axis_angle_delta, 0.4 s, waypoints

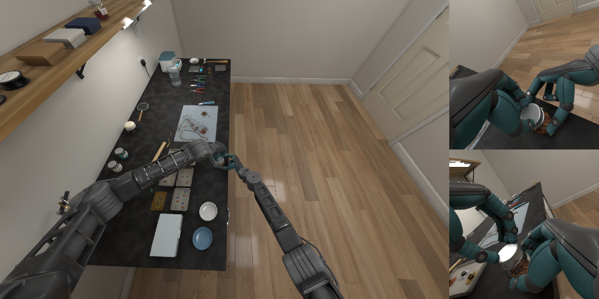R 621 126 27, 0 91 -42, 100 1 1, 41, tips 16 13 125, 24 70 126, 7 69 126, -10 43 56. L 617 138 76, 1 0 -100, -92 38 -1, 24, tips 16 -29 123, 21 -68 124, 4 -67 125, -12 -64 122. Base. Head 13 57. Camera 229 16 771, 54 13 -83, 23 -97 0

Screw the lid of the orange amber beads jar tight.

right position: -0.2 0.0 -0.1; rotation: -0.84 0.55 0.00 0.7; gripper: 2.7; thumb: 0.3 4.6 -1.5; index: -0.3 -2.3 -0.8; middle: -0.2 -2.3 -0.9; ring: 0.0 -0.1 0.0
left position: -0.4 0.1 -1.2; rotation: 0.05 0.05 -1.00 6.8; gripper: 0.9; thumb: 0.1 -2.0 -0.6; index: 0.0 1.0 -0.2; middle: 0.1 0.7 -0.2; ring: 0.0 -0.1 0.0
base: 0.0 0.0 0.0
